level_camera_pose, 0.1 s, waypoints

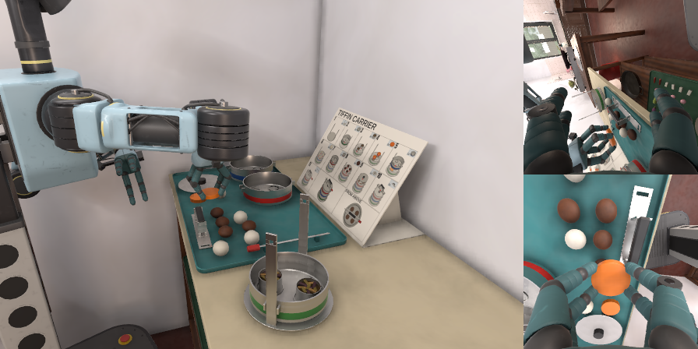R -149 423 918, 0 100 2, -91 1 -42, 34, tips 20 -25 130, 19 26 131, -19 26 131, -19 -25 131. L -373 416 945, 38 42 -82, 0 89 45, 112, tips 19 66 131, 19 -66 131, -19 -66 131, -19 66 131. Base. Camera 523, 0 38 93, 100 1 0
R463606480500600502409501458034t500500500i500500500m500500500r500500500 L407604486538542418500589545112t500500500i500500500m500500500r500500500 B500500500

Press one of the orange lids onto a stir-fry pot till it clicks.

R474606458500600501420500440020t499525489i500457477m500458477r500540478 L407604486538542418499589545112
